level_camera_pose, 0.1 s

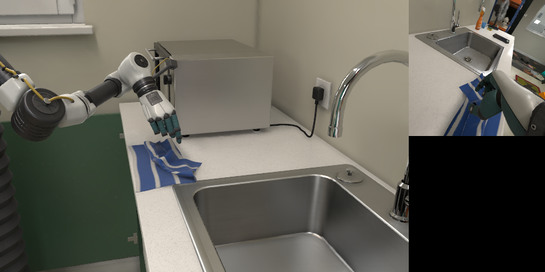R -80 392 1032, 31 95 8, 40 -5 -92, 20, tips 15 22 124, 15 72 125, 7 44 74, -10 40 66, -21 39 60. Camera 1377, 0 35 94, 100 0 0
R480598508531595508540495408020t500500500i500500500m500500500r500500500l500500500

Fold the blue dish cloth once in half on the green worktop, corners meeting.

R488600501521598502532495406021t500499500i500501500
